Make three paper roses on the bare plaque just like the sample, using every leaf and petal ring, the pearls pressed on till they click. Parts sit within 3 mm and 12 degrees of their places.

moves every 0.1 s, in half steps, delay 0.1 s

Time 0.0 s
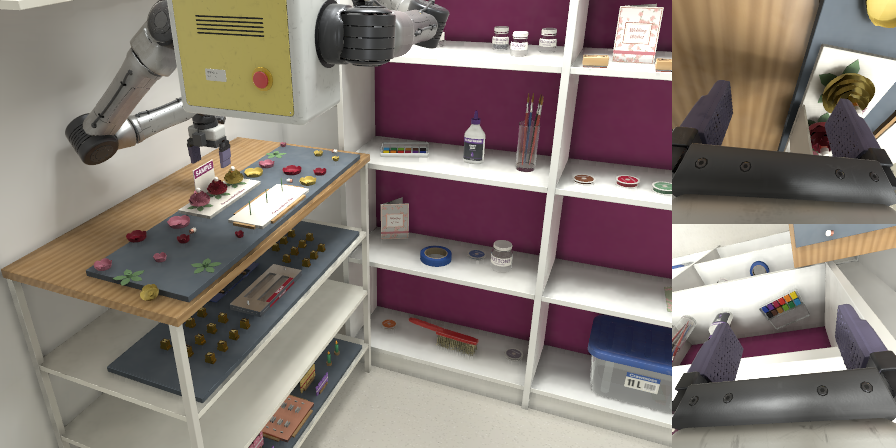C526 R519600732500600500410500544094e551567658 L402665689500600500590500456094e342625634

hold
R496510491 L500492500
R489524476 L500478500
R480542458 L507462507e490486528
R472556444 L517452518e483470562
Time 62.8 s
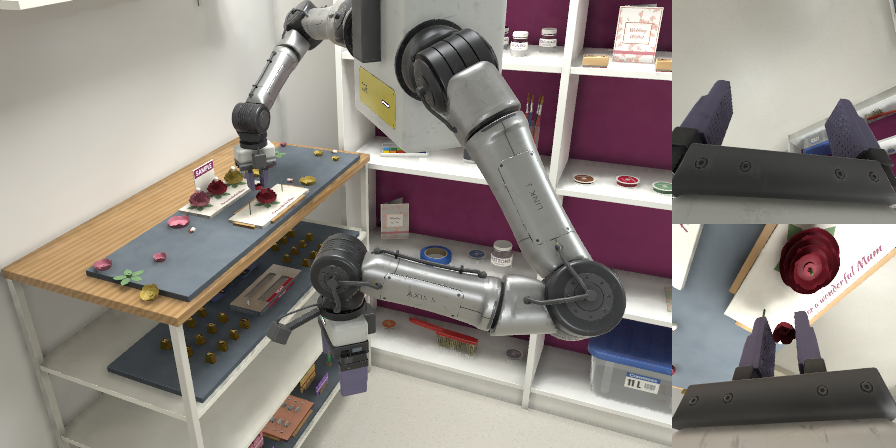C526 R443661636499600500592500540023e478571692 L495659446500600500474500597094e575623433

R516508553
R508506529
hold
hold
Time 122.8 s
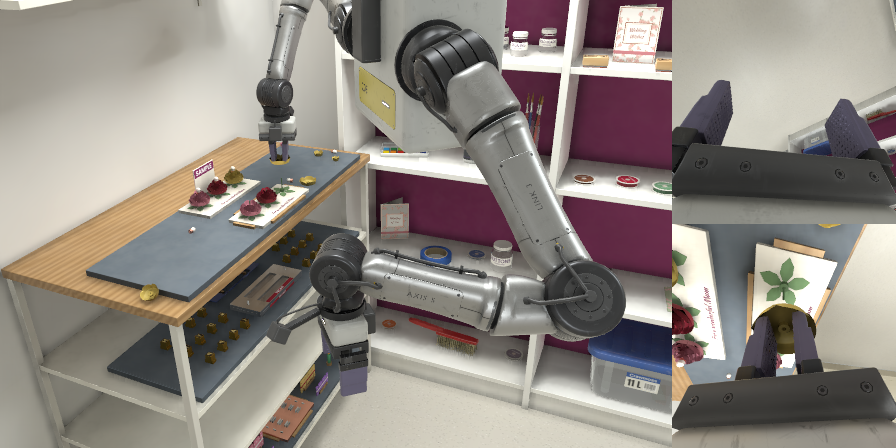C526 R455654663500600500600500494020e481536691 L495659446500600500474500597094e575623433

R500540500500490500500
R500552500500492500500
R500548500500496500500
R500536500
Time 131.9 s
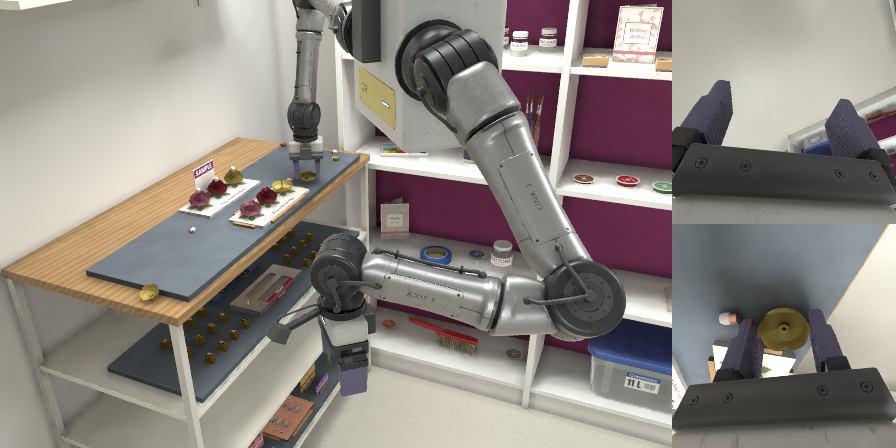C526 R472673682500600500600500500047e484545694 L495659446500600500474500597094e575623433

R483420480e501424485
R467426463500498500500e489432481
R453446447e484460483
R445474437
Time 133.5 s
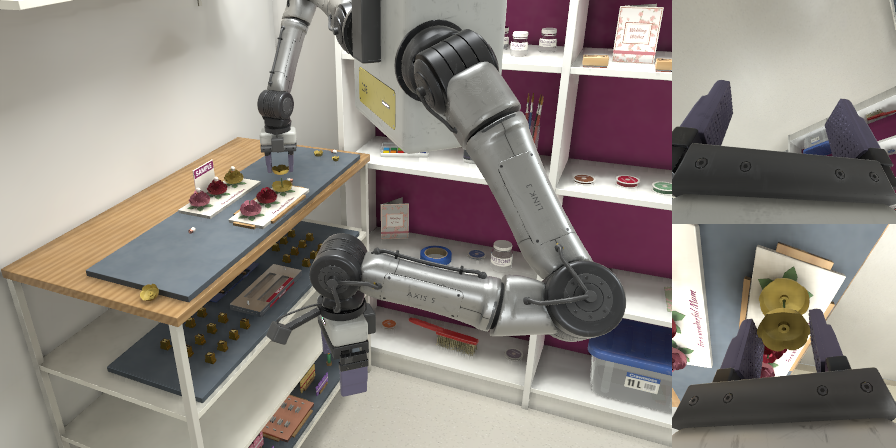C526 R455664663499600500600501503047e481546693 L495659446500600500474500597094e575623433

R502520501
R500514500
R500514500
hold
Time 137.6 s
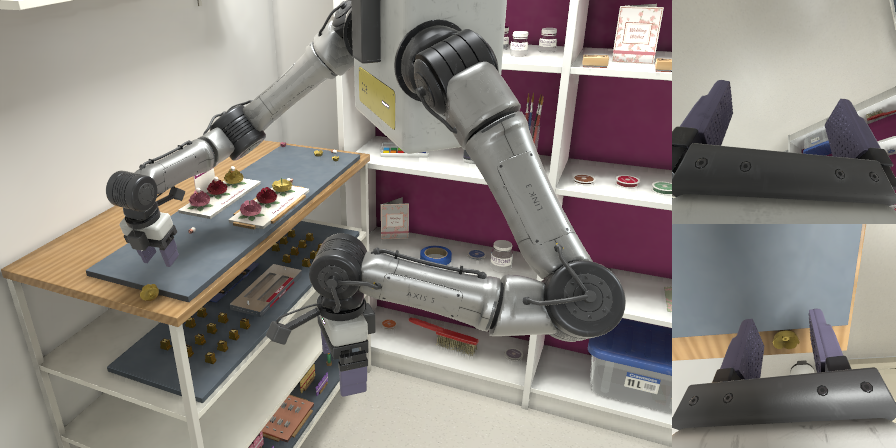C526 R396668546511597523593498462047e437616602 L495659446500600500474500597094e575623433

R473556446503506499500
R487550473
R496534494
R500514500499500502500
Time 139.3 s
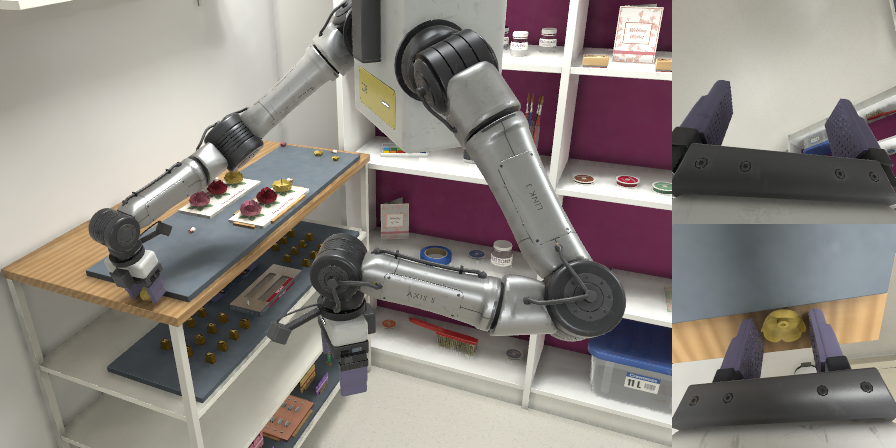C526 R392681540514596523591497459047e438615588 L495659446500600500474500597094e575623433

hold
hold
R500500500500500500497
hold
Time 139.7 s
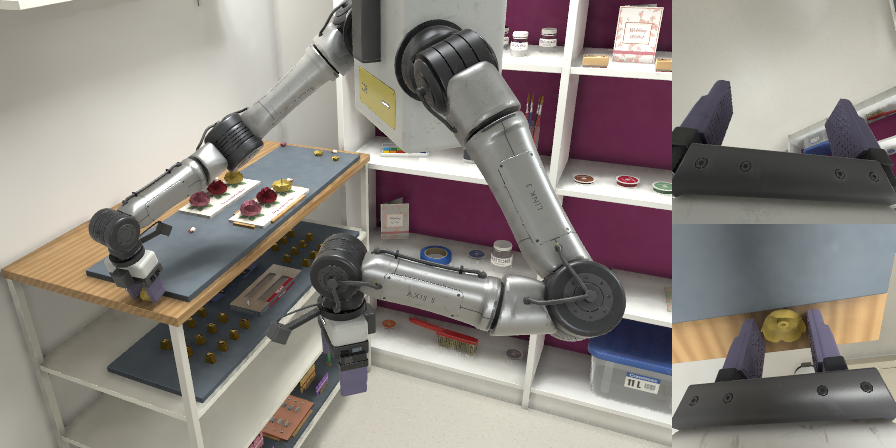C526 R392681540514596523591497459041e438615588 L495659446500600500474500597094e575623433

R500500500500500500497
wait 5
R500500500500500500497
R500500500500500500509
hold
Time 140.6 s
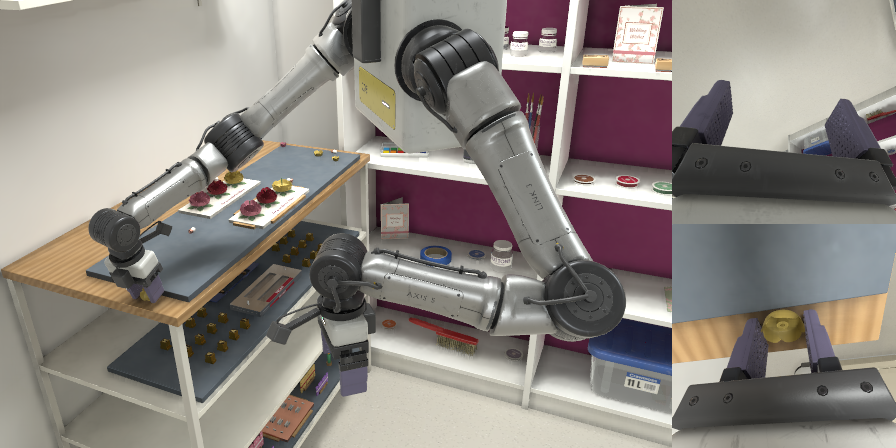C526 R392681540514596523591497459038e438615588 L495659446500600500474500597094e575623433

hold
R500500500500500500497
hold
hold
R500500500500500500509
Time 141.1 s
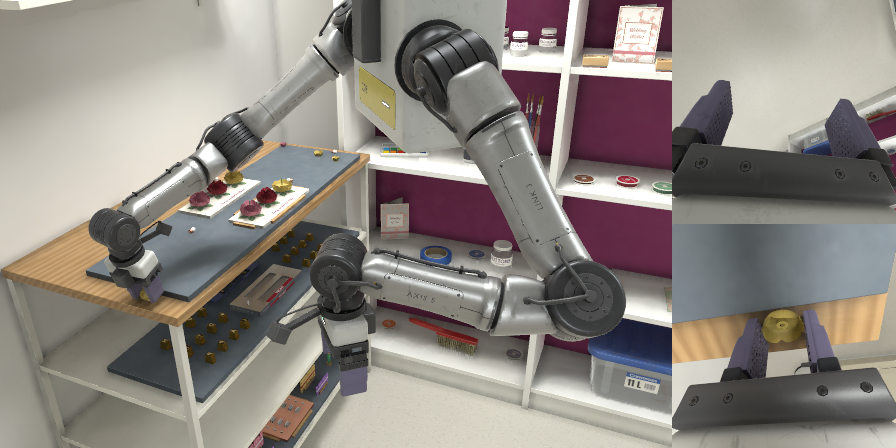C526 R392681540514596523591497459038e438615588 L495659446500600500474500597094e575623433

hold
R500500500500500500497
hold
hold
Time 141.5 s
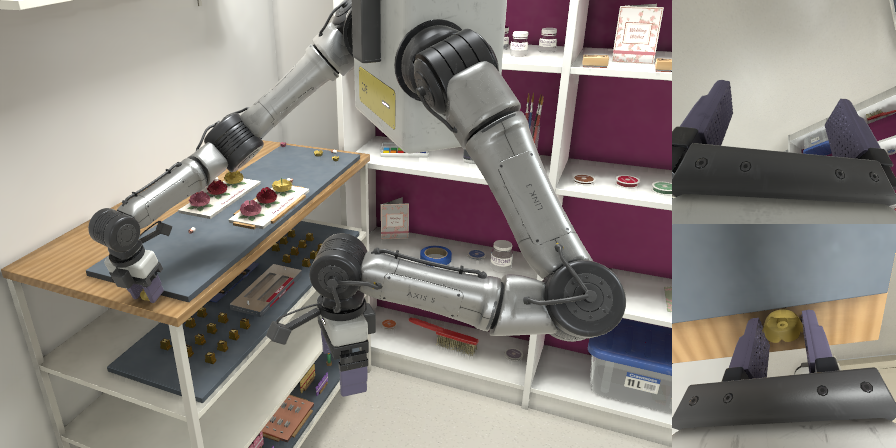C526 R392681540514596523591497459036e438615588 L495659446500600500474500597094e575623433

hold
hold
hold
R500500500500500500509
hold
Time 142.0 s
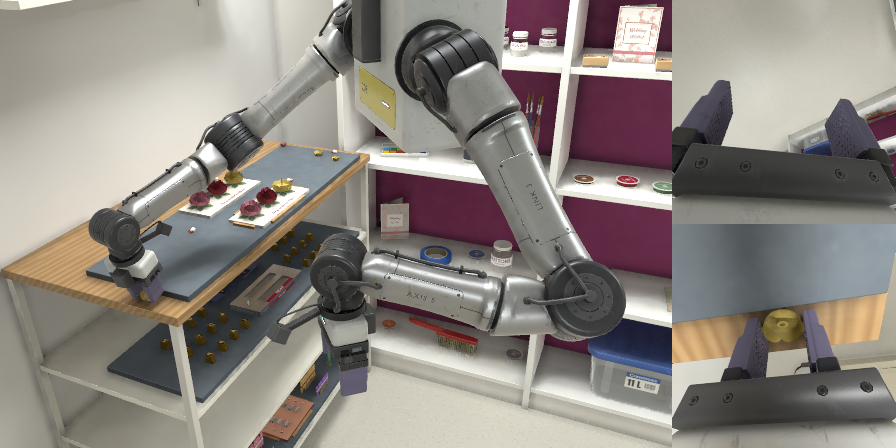C526 R392681540514596523591497459036e438615588 L495659446500600500474500597094e575623433

R500500500500500500497
hold
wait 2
R500500500500500500509
hold
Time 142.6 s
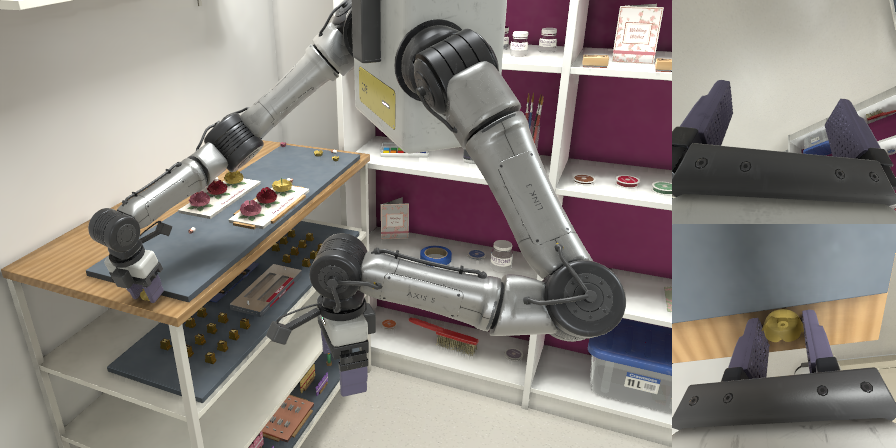C526 R392681540514596523591497459035e438615587 L495659446500600500474500597094e575623433

R500500500500500500497
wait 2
R496472494500500500509
R493444487500500500509
R492424489499500502500
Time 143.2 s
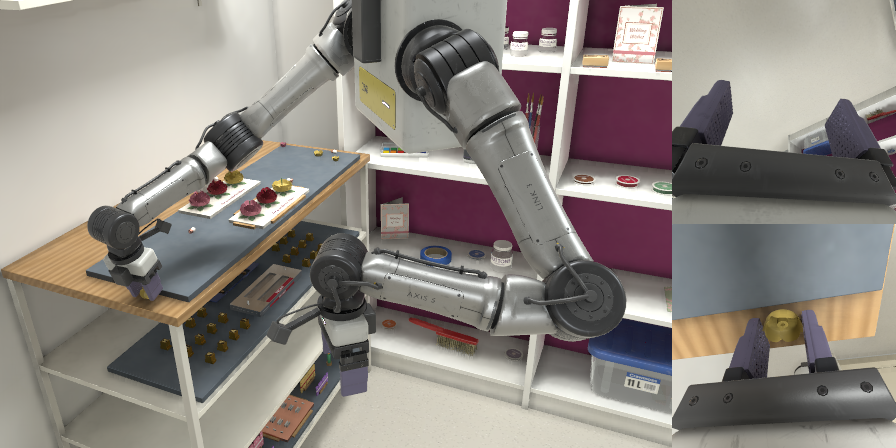C526 R392678539514596523591497459035e438615588 L495660446500600500474500597094e575623433

R497422501497500501500
R513426529496502503500
R528436556495504502500
R541456583492506503500e503508624
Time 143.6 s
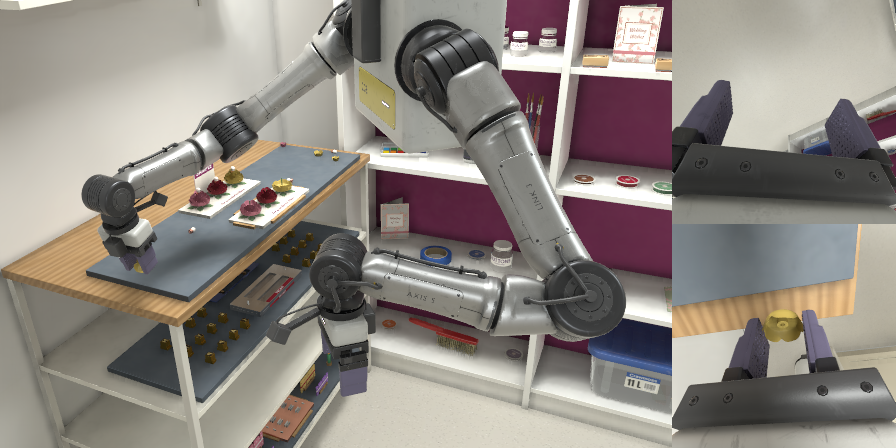C526 R394661543512597520591498458036e435613600 L495659446500600500474500597094e575623433

R547474595491506504496e501490641
R550490601491506504509e509484643
R554498603492508503500e527492634
R555504601492508503500
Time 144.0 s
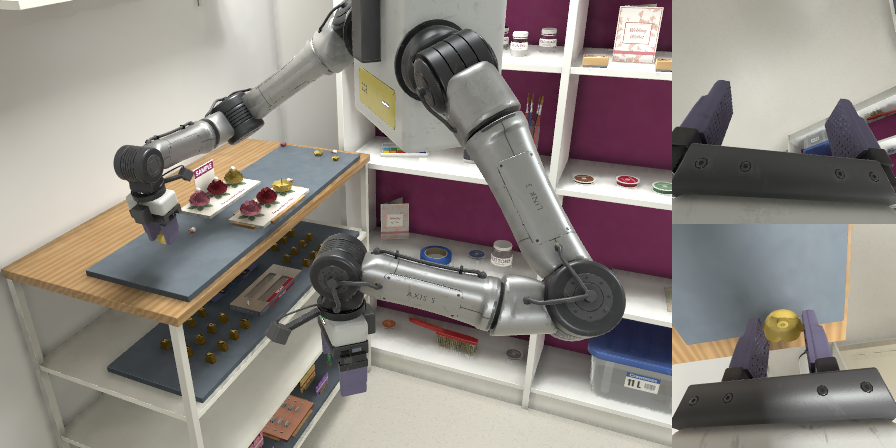C526 R403657563509599514589498454036e438612629 L495659446500600500474500597094e575623433

R553504600491506504500
R552502602491506504500
R550500601490506506500
R550502601491506504500
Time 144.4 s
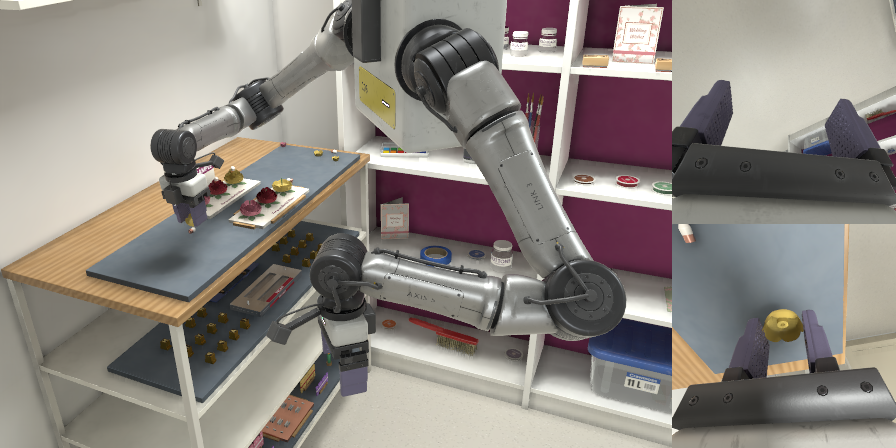C526 R414657583505600507587499450036e449610653 L495659446500600500474500597094e575623433

R551502599491506504500
R551500599491506504500
R550500601490506506500e576440598
R550500601492508507500
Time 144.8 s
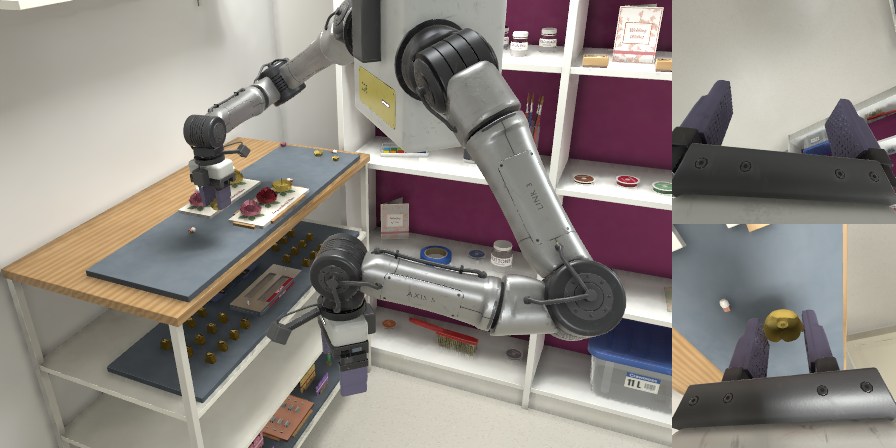C526 R425657604501600500584499446036e464600675 L495659446500600500474500597094e575623433

R550502601492506507500
R550500601490506506500
R550500601491506504500
R551498599493506505500
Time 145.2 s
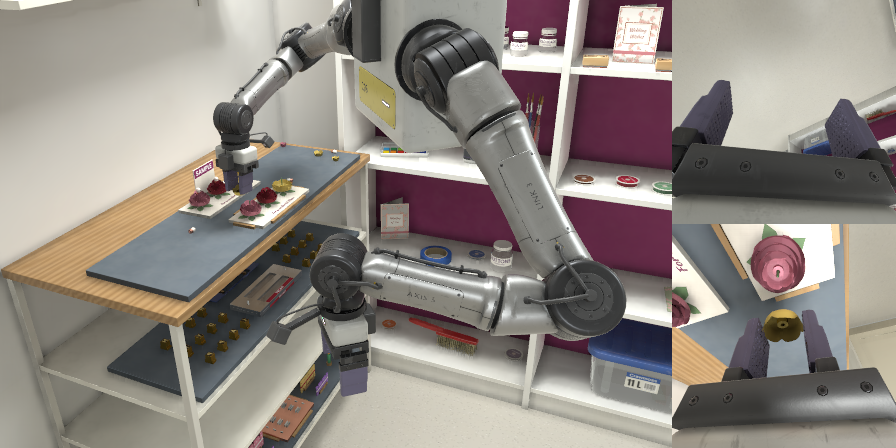C526 R434657622497600494582499443036e475584687 L495659446500600500474500597094e575623433

R551500599492506507500
R551500599492506507500
R548500600490506506500
R547502597492506507500
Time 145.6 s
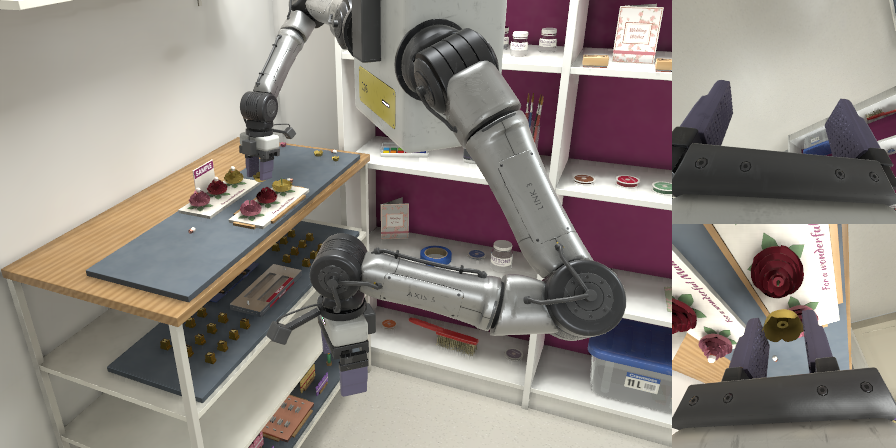C526 R446657645491599488579500439036e483551694 L495660446500600500474500597094e575623433

R545502589492506507500
R538506572493506505500
R526508551
R513506527
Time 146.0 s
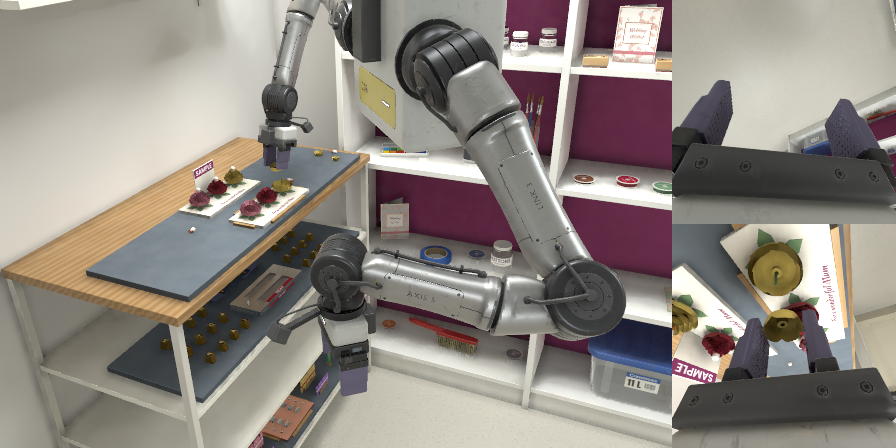C526 R453658661487598484577500436036e485540693 L495660446500600500474500597094e575623433

R504502509499500502500
hold
hold
R504510502500498500500
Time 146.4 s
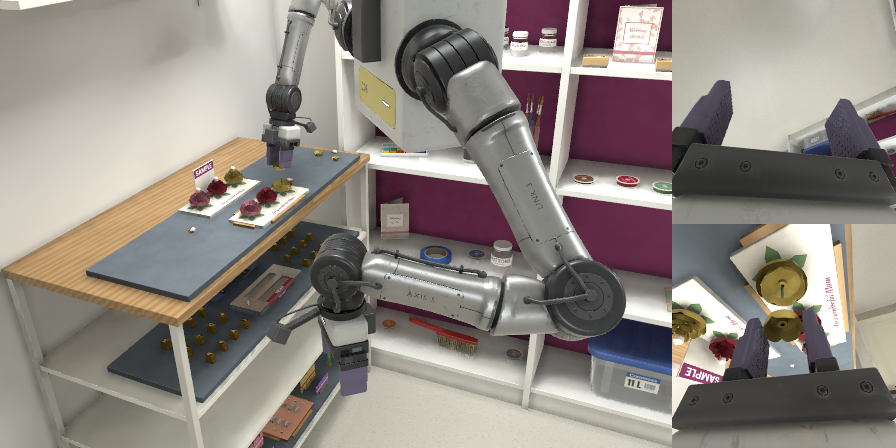C526 R454659662486598484577500436036e485539693 L495659446500600500474500597094e575623433

R507520504498494499500
R507526504
R502524501
R500520500
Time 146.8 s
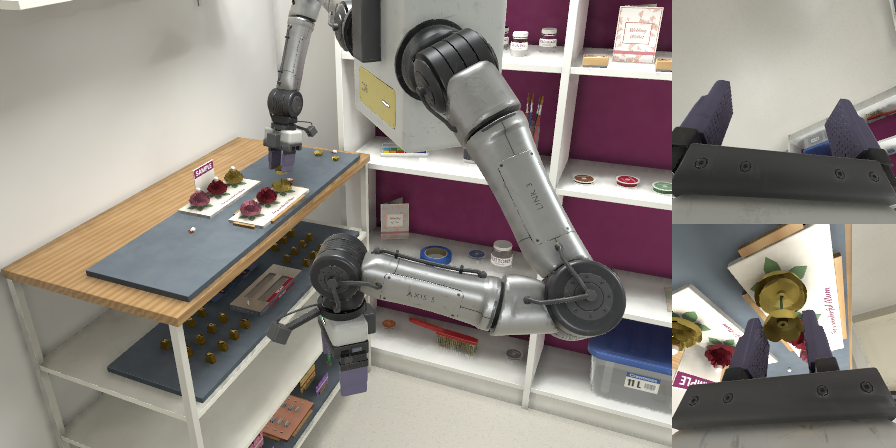C526 R455663663487598482579499438036e484543694 L495659446500600500474500597094e575623433

R500516500
R500514500
R500514500
hold
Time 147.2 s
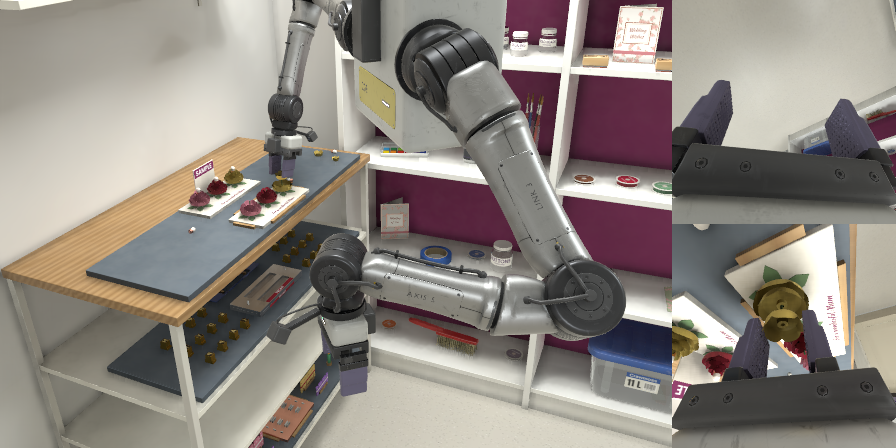C526 R455666662487598483579499438036e484546694 L495659446500600500474500597094e575623433

hold
hold
R502476505
R503454504
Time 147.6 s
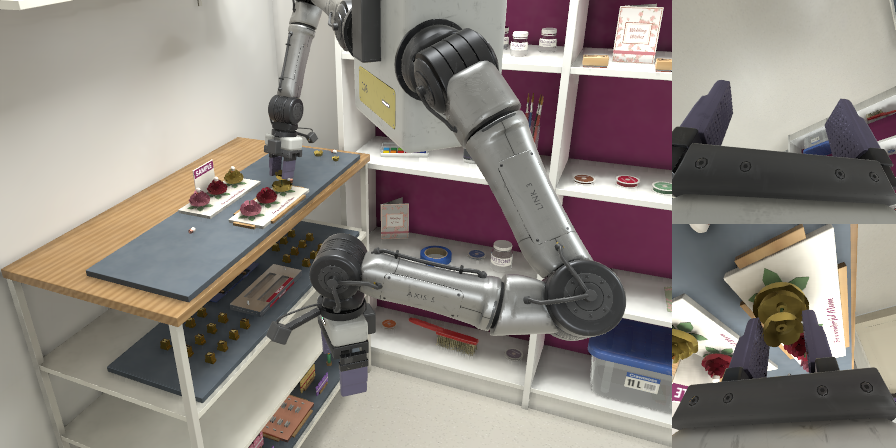C526 R455665663487598483579499438036e484545694 L495659446500600500474500597094e575623433

R489456481
R472478448
R458496419
R449502405
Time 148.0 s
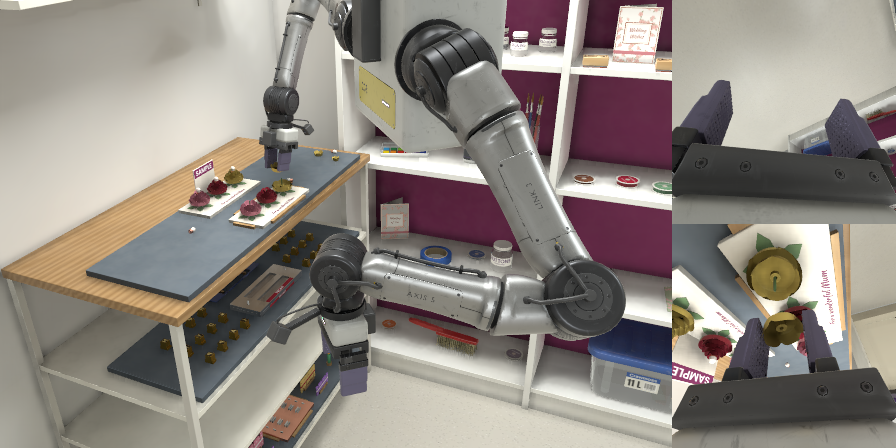C526 R451659654487598483579499438036e484544694 L495659446500600500474500597094e575623433

R445506399
R445506399
R445508399
R445508401
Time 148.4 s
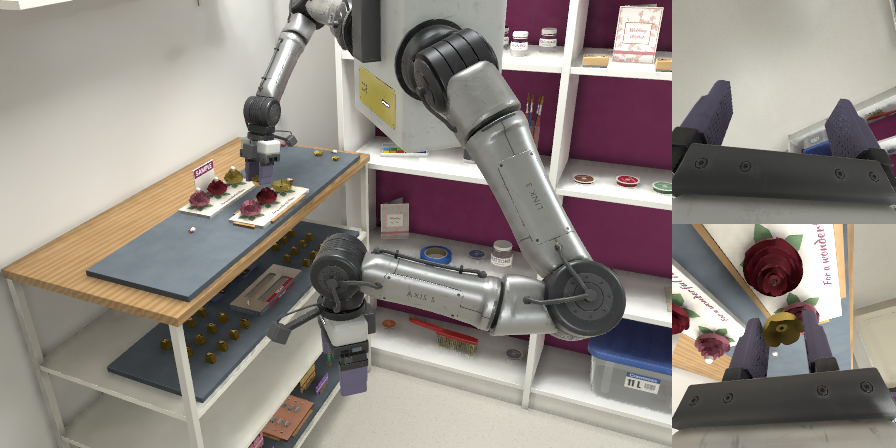C526 R440661634487598483579499438036e481564694 L495659446500600500474500597094e575623433

R445510399
R445508399e461614458
R445508399
R445508401
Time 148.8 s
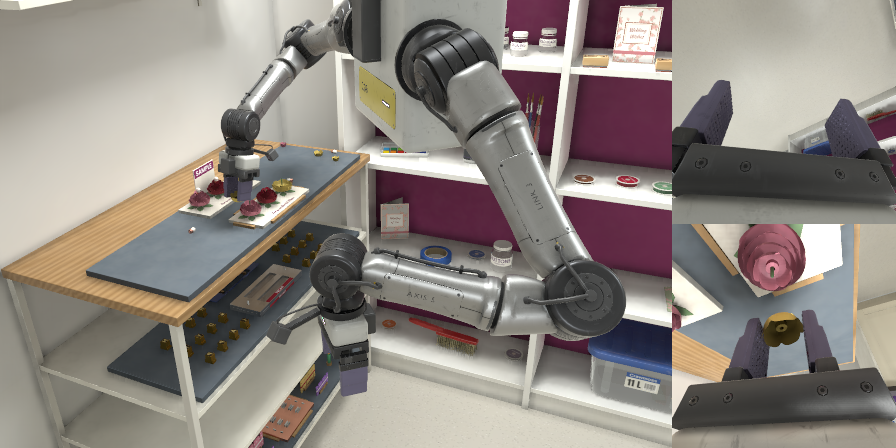C526 R428662613487598483579499438036e474588686 L495659446500600500474500597094e575623433

R446514402
R446520402
R450532408
R458542419
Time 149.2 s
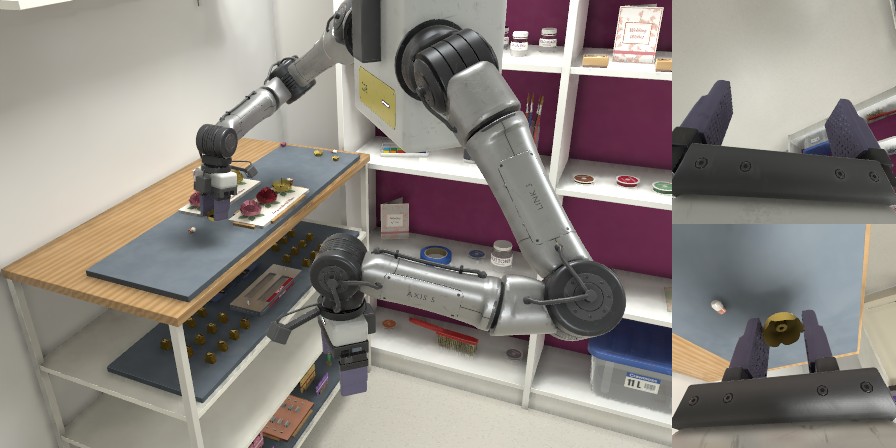C526 R417666593487598483579499438036e464607670 L495659446500600500474500597094e575623433

R471548445
R485544472
R495528493
hold
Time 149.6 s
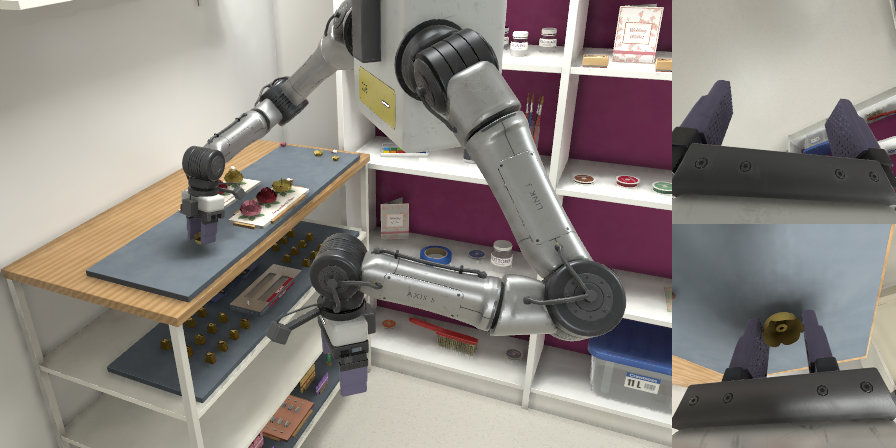C526 R413675585487598483579499438036e461613662 L495659446500600500474500597094e575623433

R500500500
hold
R500500500
R500504500
R500508500
R500512500
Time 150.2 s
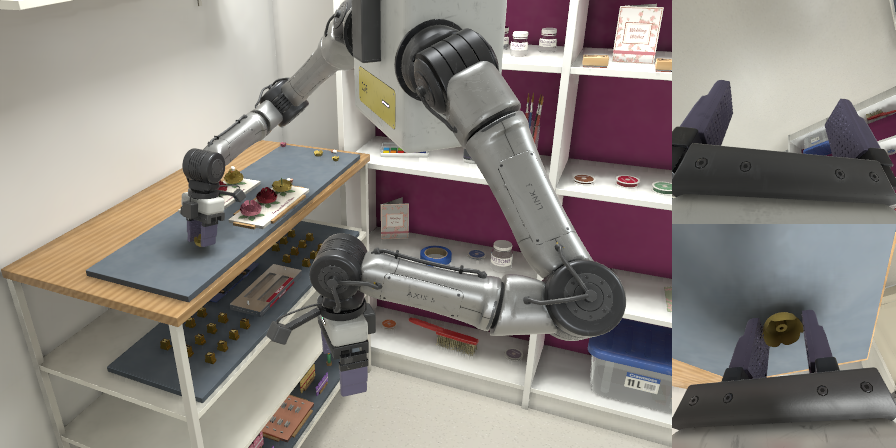C526 R413675585487598483579499438036e461614661 L495659446500600500474500597094e575623433

R500514500500500500515
R500510500
hold
R500500500
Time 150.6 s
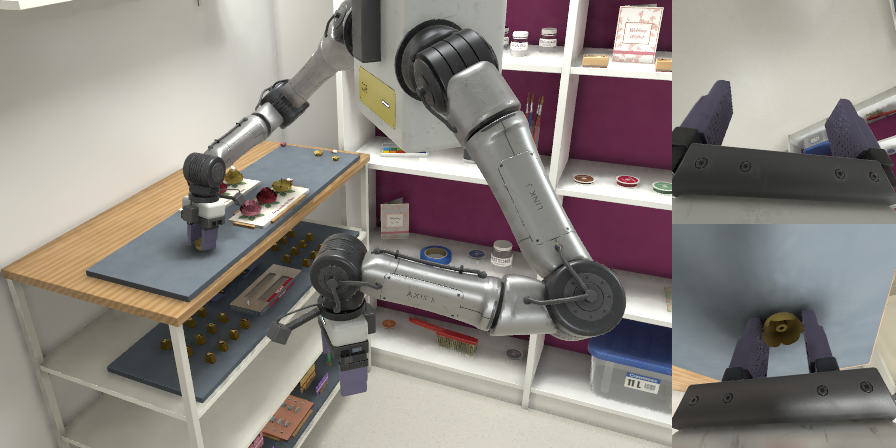C526 R413678585487598483579499438036e462615660 L495659446500600500474500597094e575623433

hold
hold
hold
hold
R503482504
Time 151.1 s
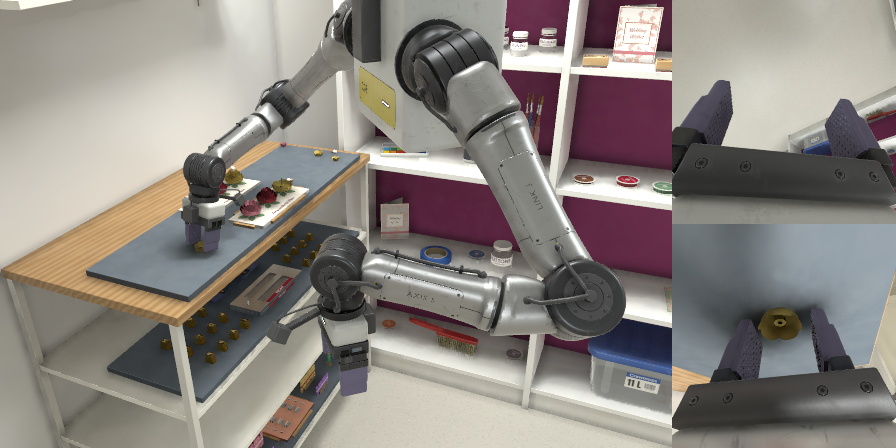C526 R413678585487598483579499438051e462615660 L495659446500600500474500597094e575623433

R504464506501498498496
R503466508505480498500
R503482504509460496500
R502500501514440494500
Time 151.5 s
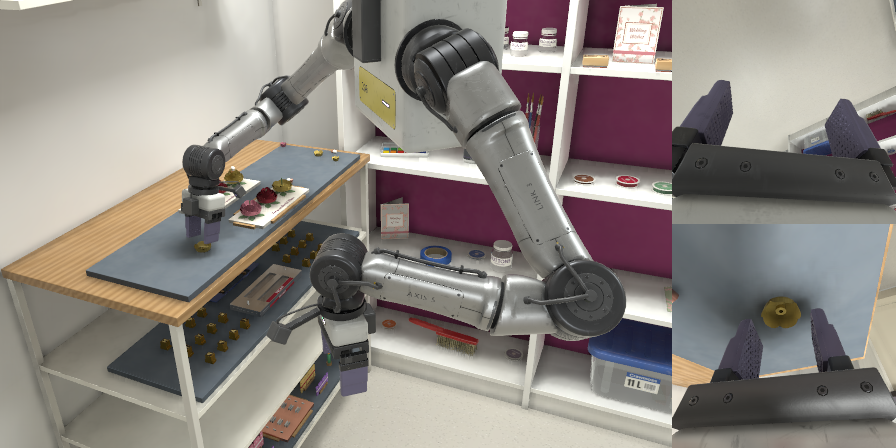C526 R413672586489598484584500446047e460612662 L495660446500600500474500597094e575623433

R498508499517426493500
R497512501518422496500
R497512501519424498500
R497510501515438501500
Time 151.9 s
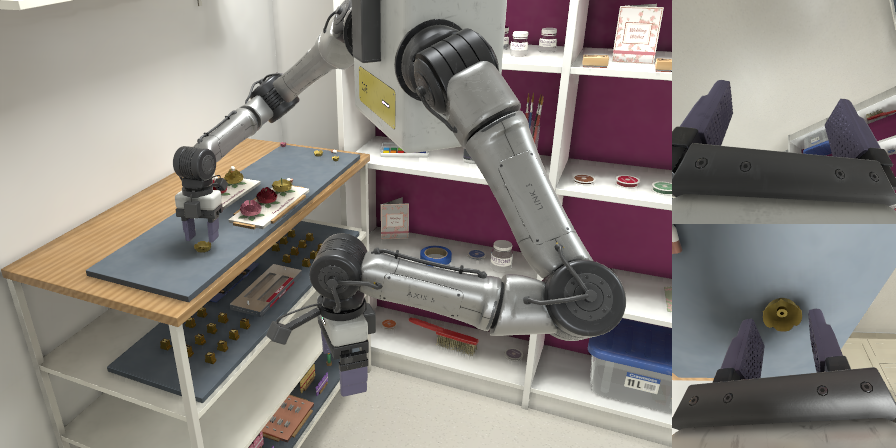C526 R413674586499600493600500493047e453610658 L495659446500600500474500597094e575623433

R497506501511456501500
R500504500506476501500
hold
hold
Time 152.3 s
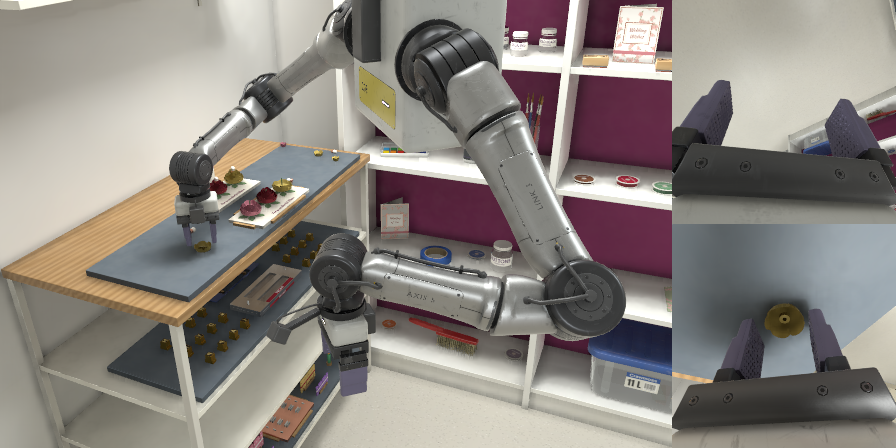C526 R413675586500600500598500521047e451609656 L495659446500600500474500597094e575623433

hold
R500506500
R500512500
R500518500
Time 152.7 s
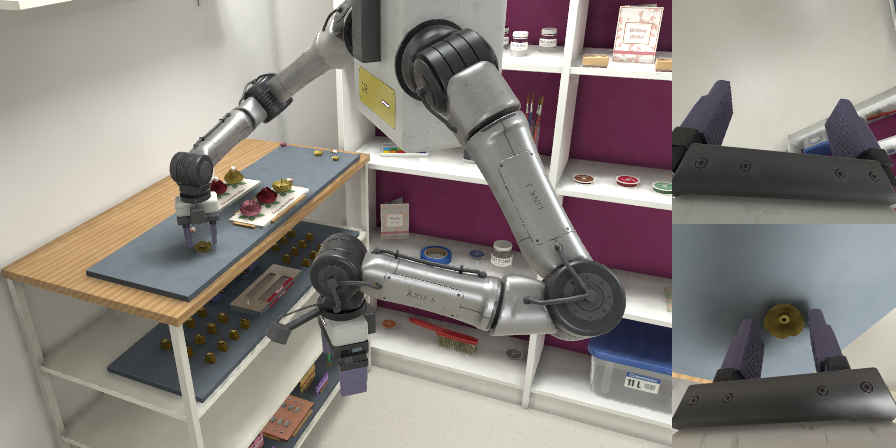C526 R413676586500600500598500521047e451610656 L495659446500600500474500597094e575623433

R500520500
R500514500
hold
hold
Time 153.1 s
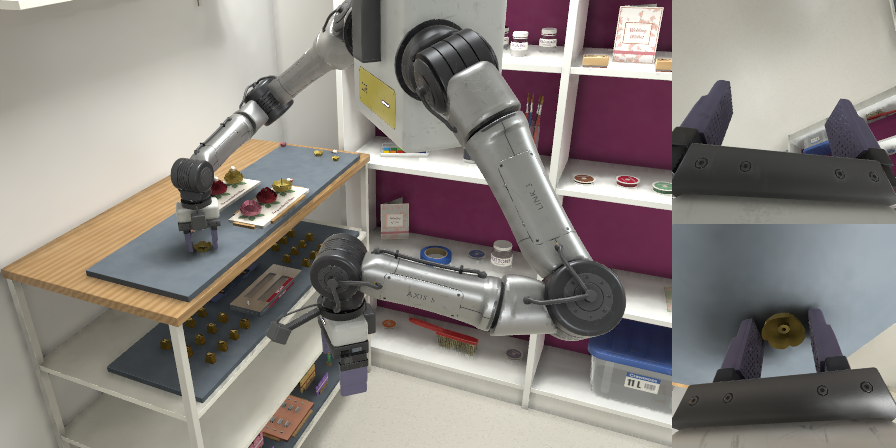C526 R413679586500600500598500521047e452611655 L495659446500600500474500597094e575623433

R500500500500500500497
R500500500500500500496
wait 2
R500500500500500500497
hold
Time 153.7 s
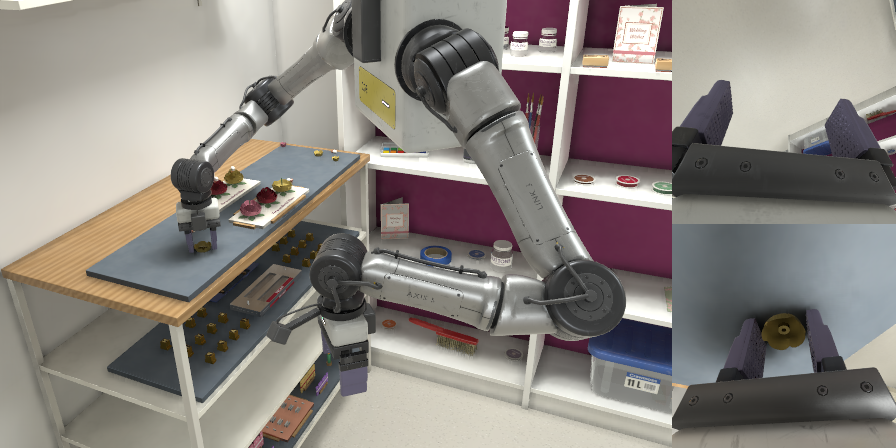C526 R413679586500600500598500521040e452611655 L495659446500600500474500597094e575623433

hold
hold
hold
R500500500500500500497
R500500500500500500509
R500500500500500500497
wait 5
R500500500500500500496
R500500500500500500509
R500500500500500500497
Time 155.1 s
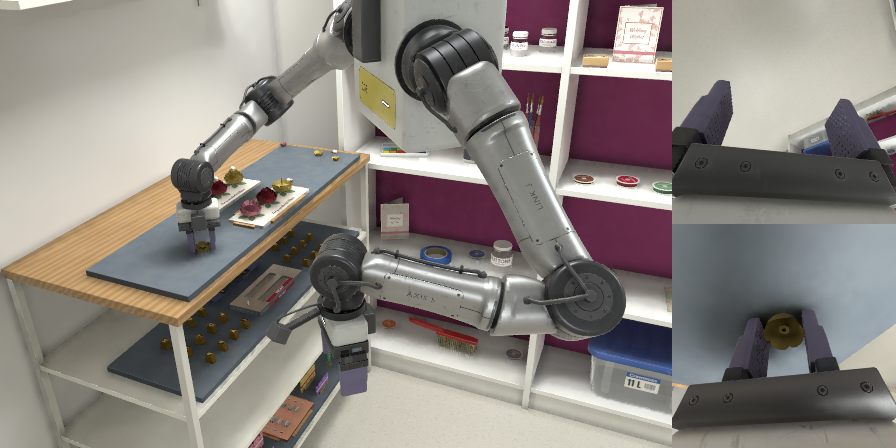C526 R413679586500600500598500521035e452611655 L495659446500600500474500597094e575623433

R500500500500500500496
R500492500500500500509
R500478500500500500509
R499462502500500500497
R501448507
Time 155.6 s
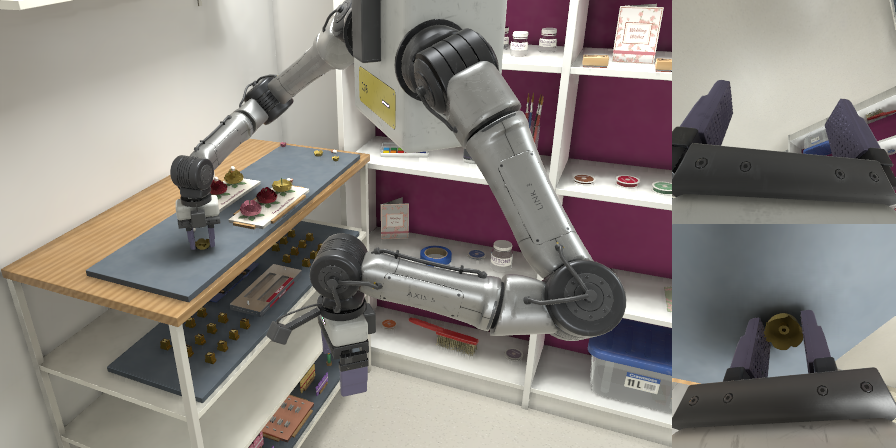C526 R413675586500600500598500521035e451609656 L495659446500600500474500597094e575623433

R511436523
R526428547500500500497
R534438562
R524468541501500498497
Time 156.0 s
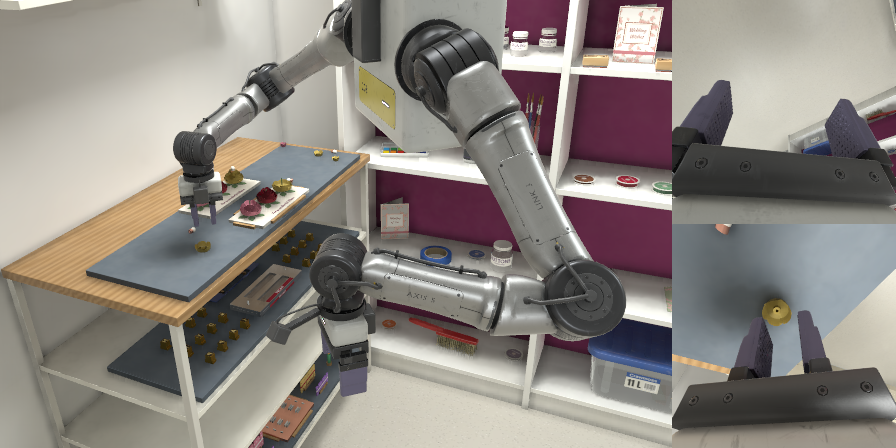C526 R417661595499600500598501521029e454601666 L495659446500600500474500597094e575623433

R509492513
R500502496498500499497
hold
R499502502500500500497
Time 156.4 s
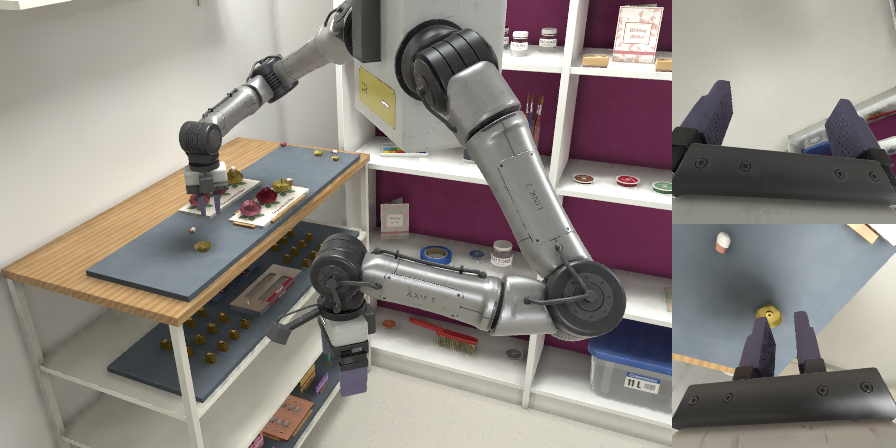C526 R418661596500600499598500521023e455600668 L495659446500600500474500597094e575623433

hold
R501500498500500500497
hold
R500500500500500500497
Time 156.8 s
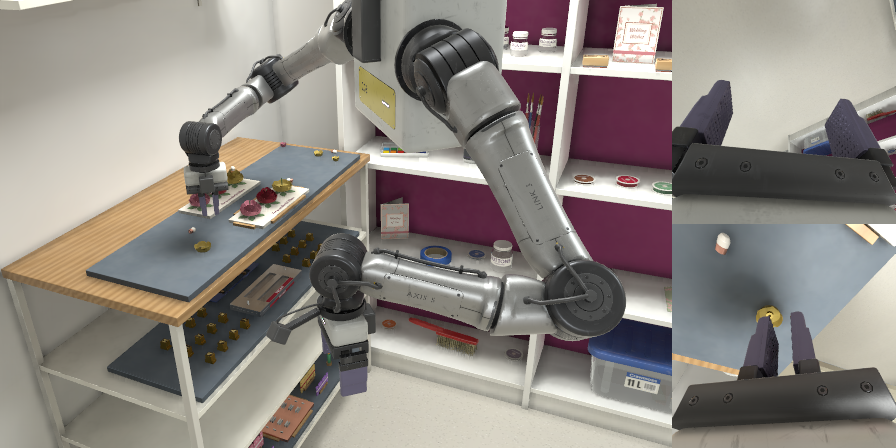C526 R419661596500600500598500521017e455600668 L495659446500600500474500597094e575623433

hold
R500500500500500500497
R502500501500500500534
hold
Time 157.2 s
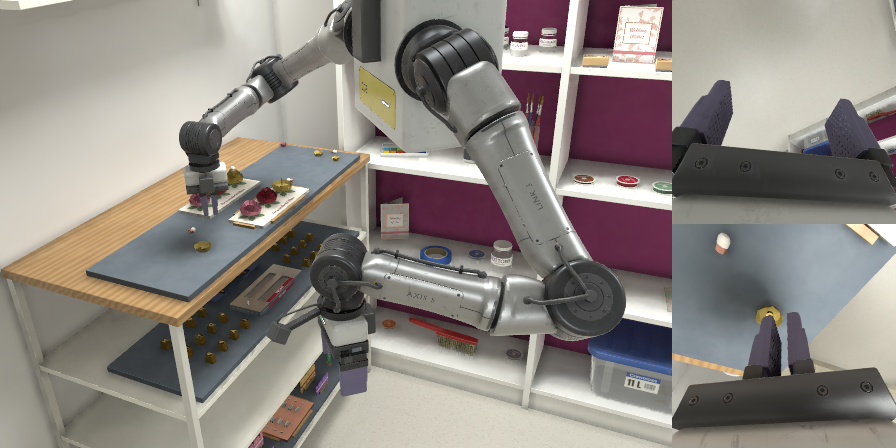C526 R419661596500600500598500521011e455600668 L495659446500600500474500597094e575623433

hold
hold
hold
hold
